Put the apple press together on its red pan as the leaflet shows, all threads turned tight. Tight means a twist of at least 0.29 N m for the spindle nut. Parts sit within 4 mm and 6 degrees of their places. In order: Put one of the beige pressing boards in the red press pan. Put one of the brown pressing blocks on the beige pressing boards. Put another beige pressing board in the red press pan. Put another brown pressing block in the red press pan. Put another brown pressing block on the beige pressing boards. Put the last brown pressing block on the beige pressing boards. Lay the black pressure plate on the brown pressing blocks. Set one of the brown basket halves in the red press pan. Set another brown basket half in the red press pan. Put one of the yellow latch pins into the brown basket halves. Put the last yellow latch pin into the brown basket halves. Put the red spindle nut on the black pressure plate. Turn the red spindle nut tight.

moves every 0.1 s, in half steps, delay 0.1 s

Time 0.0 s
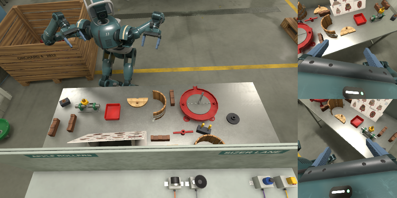C557 R361692497553565445440483422110e280709539 L490702490472565429413514548110e512707592

hold
R500496500 L500496500
R500482500e500482500 L500482500e500482500
R500466500e500466500 L500466500e500466500
R500454500e501454498 L500454500e501456498
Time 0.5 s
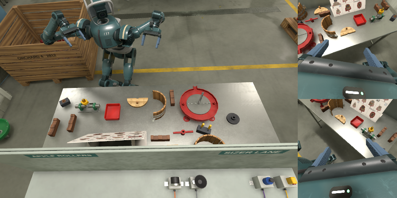C557 R361688497553565445440483422110e280705539 L491697490472565429413514548110e512703592

R500448500e503450499 L500448500e499452497
R500452500e503454499 L500454500e499456497
R500464500e500464500 L500464500e500464500
R500466500e500466500 L500464500e500464500
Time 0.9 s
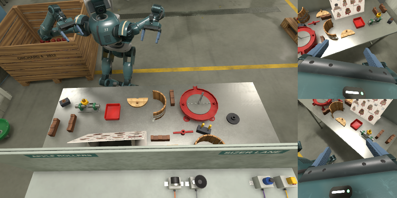C557 R361678497553565445440483422110e281695539 L490688490472565429413514548110e512693591

R500466500e500464500 L500464500e500464500
R500470500e497468501 L500472500e501468503
R500486500e496480502 L500486500e499478504
hold
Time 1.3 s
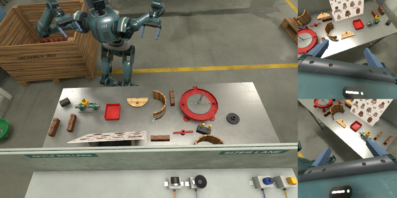C557 R361672497553565445440482422110e280689539 L491682490472565429413514548110e512687592

hold
R500498500
hold
hold
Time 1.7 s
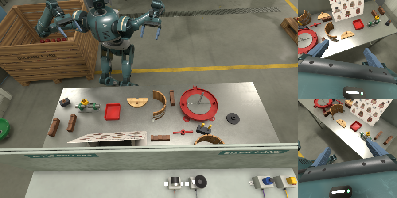C557 R361672497553565445440483422110e280689539 L491682490472565429413514548110e512687592

B501502498
B503505494
B505510488
B508514483
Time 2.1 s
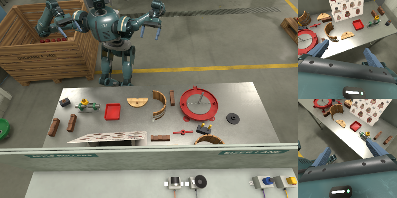C557 R361672496552565444439483423110e281689539 L490682486470565430414514550110e514687588

B510519478
B512522474
B514525470
B516528466
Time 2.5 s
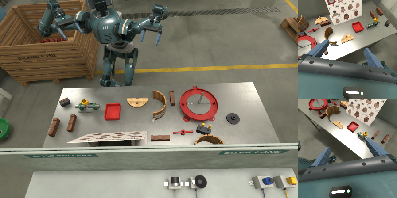C557 R362672491547565440433482428110e285689540 L490682472465565432418514556110e521687571

B518532463
B519534460
B520535458
B520535457
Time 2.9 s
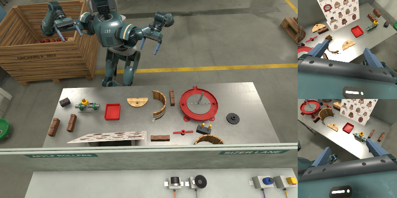C557 R362672483540565435425483437110e291689541 L487682448457565437426514565110e530687543

B521536456
B521537456
B521537456
B520535457
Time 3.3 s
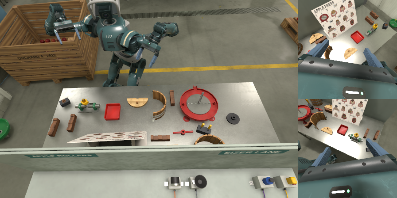C557 R361672474531565430417483447110e299689542 L480682423449565444435514575110e535687512

B519534459
B518532462
B517530465
B515527468
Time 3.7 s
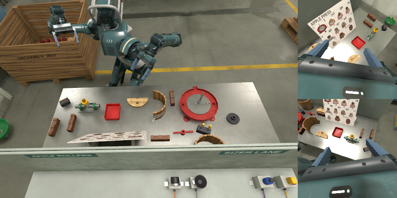C557 R359672467522565427411483457110e305689541 L471682402443565450444514582110e536687484

B513523472
B511520476
B509516481
B506512486
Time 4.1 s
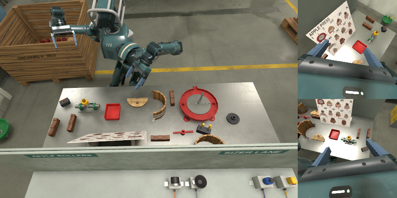C557 R357672463517565426408483464110e309689541 L464682389439565454451514586110e535687466

B504507491
hold
hold
hold
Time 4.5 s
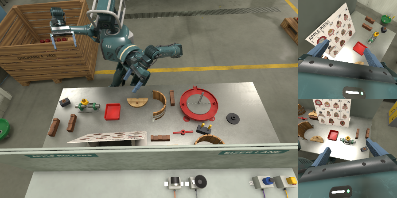C557 R356672462515565425408483466110e310689541 L462682387438565455452514587110e535687462

hold
hold
L498512503500508500460e504526483
L497526508502518501460e506550468
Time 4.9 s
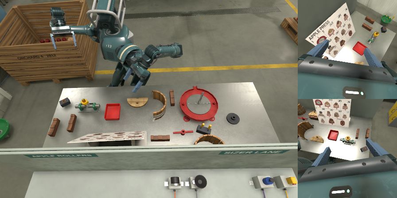C557 R356672462516565425408483466110e310689541 L462683388438565457454514588104e535689461

L498538511502528501460
L496546514502536501460
L495548518503538502460
L496550517504538501461
